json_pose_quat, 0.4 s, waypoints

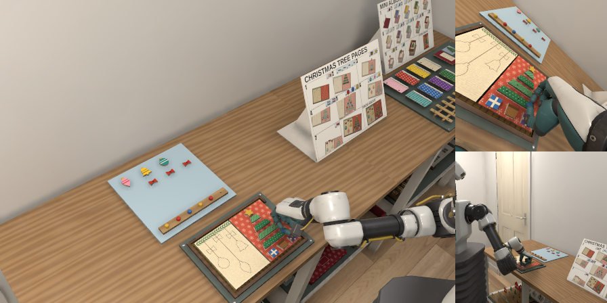R 302 -385 27, -3 3 -100, 71 -70 -4, 2, tips 18 34 106, 18 57 108, 7 44 66, -10 42 59, -21 41 53. Base. Camera 502 309 1008, -1 -71 -71, -99 -7 9
{"arm": {"position": [0.302, -0.385, 0.027], "rotation": [0.019, -0.922, -0.386, 0.007], "gripper": 0.002, "thumb": [0.018, 0.034, 0.106], "index": [0.018, 0.057, 0.108], "middle": [0.007, 0.044, 0.066], "ring": [-0.010, 0.042, 0.059], "little": [-0.021, 0.041, 0.053]}, "base": [0.000, 0.000, 0.000]}

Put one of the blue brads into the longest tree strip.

{"arm": {"position": [0.303, -0.385, 0.027], "gripper": 0.006, "thumb": [0.018, 0.030, 0.107], "index": [0.018, 0.060, 0.108], "ring": [-0.010, 0.042, 0.058]}, "base": [0.000, 0.000, -0.001]}
